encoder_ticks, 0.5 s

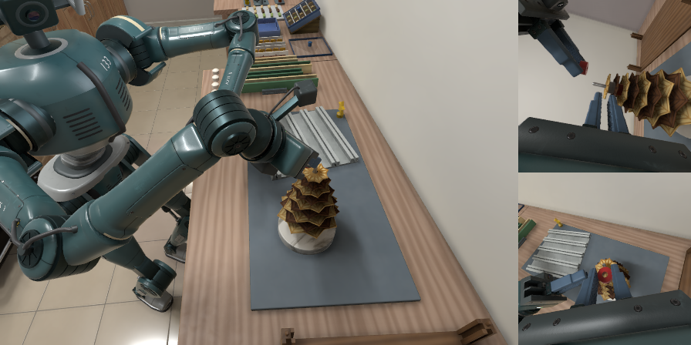R joints 85 17 -50 68 -99 79 -16, 627 -20 284, 35 63 -70, 87 -49 1, 23. L joints 98 30 -111 113 -9 -67 21, 586 29 224, 96 -28 0, 0 -1 -100, 11. Torso joints 333. Base. Camera 701 -381 635, -29 62 -73, 92 39 -4
3009,2246,1484,2822,923,2945,1865,23,3162,2385,781,3331,1950,1286,2285,11,333,0,0,2048

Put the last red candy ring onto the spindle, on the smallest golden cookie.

3010,2237,1480,2812,919,2938,1863,20,3162,2384,781,3330,1950,1287,2284,11,333,0,0,2048
